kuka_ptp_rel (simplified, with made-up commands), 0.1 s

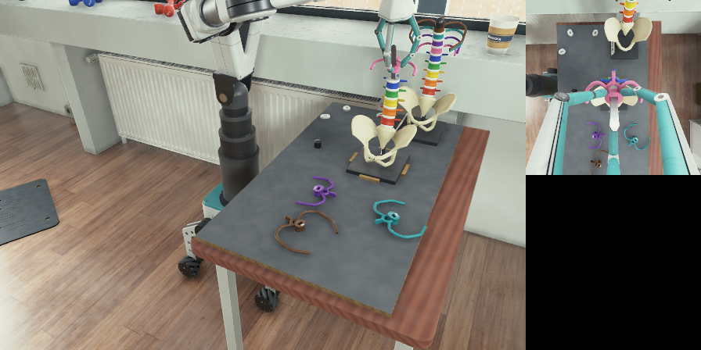R joints 118 38 -102 87 -61 81 -102, 564 -47 1063, 0 30 -95, 85 -50 -15, 26, tips 0 -20 199, 18 11 200, -15 9 199. Torso joints 288. Base. Camera 817 -1170 1451, -43 71 -55, 87 50 -4

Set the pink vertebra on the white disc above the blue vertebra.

PTP_REL {A1 0.53, A2 -0.87, A3 -1.16, A4 -0.19, A5 0.09, A6 -0.22, A7 0.23}
GRIP(12.1)
